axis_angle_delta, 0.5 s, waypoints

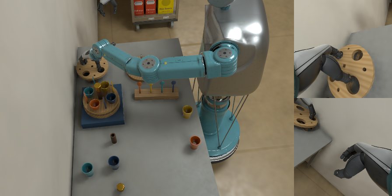R 673 -255 137, -1 0 -100, 95 32 -1, 44, tips 15 17 125, 21 76 126, 5 76 125. L 709 78 47, 1 0 -100, -93 37 0, 71, tips 15 -5 126, 21 -90 126, 5 -92 126. Base. Camera 273 1056 1170, 9 -58 -81, -99 -12 -2

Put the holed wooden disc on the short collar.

right position: 0.0 0.0 0.0; gripper: 4.5; thumb: 0.0 0.0 0.0; index: 0.0 0.0 0.0; middle: 0.0 0.0 0.1
left position: -7.1 -1.5 7.1; rotation: -0.01 0.02 -1.00 8.3; gripper: 5.6; thumb: 0.1 -1.6 0.0; index: 0.0 1.1 0.0; middle: 0.0 0.6 0.0
base: 0.0 0.0 0.0
